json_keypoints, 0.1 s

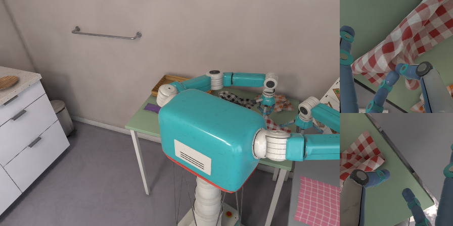R 427 -272 146, 32 10 -94, -88 -34 -34, 29, tips 0 -21 123, 93 0 111, 0 21 123, -93 0 111. L 473 -63 128, -1 0 -100, -28 96 0, 0, tips 0 8 121, 76 0 122, 0 -4 118, -75 0 122. Base. Camera -696 -468 1095, 55 55 -62, 65 -75 -9
{"right": {"points": [388.6, -283.7, 258.8, 449.2, -263.8, 154.2, 405.8, -280.4, 137.5], "thumb": [0.0, -21.5, 123.3], "index": [93.3, 0.0, 111.2], "middle": [0.0, 21.3, 122.9], "ring": [-93.4, 0.0, 111.1]}, "left": {"points": [474.3, -63.4, 247.7, 470.6, -53.8, 127.7, 476.3, -73.0, 127.7], "thumb": [0.0, 7.7, 120.8], "index": [76.0, 0.0, 121.8], "middle": [0.0, -3.8, 118.2], "ring": [-75.3, 0.0, 122.1]}, "base": [0.0, 0.0, 0.000]}

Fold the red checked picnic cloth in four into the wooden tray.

{"right": {"points": [388.7, -283.6, 258.7, 449.3, -263.7, 154.1, 405.9, -280.3, 137.5], "thumb": [0.0, -21.9, 123.2], "index": [95.8, 0.0, 108.6], "middle": [0.0, 21.6, 123.3], "ring": [-95.9, 0.0, 108.6]}, "left": {"points": [474.1, -59.2, 273.2, 470.2, -49.5, 153.3, 475.9, -68.7, 153.2], "thumb": [0.0, -19.4, 97.6], "index": [75.6, 0.0, 122.0], "middle": [0.0, 28.0, 85.8], "ring": [-74.9, 0.0, 122.3]}}
